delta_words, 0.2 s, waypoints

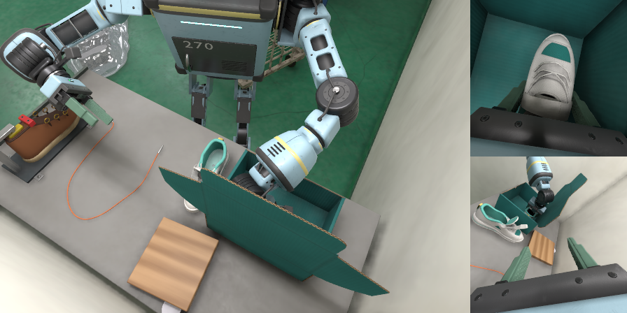R -305 597 437, 75 38 -54, -4 -79 -61, 69. L 119 871 251, 34 92 -19, -48 0 -88, 76. Base. Camera 1747, 2 87 50, 100 -3 0

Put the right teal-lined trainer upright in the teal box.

R near 1 L down 4 tipleft 1 close 9 B500500500
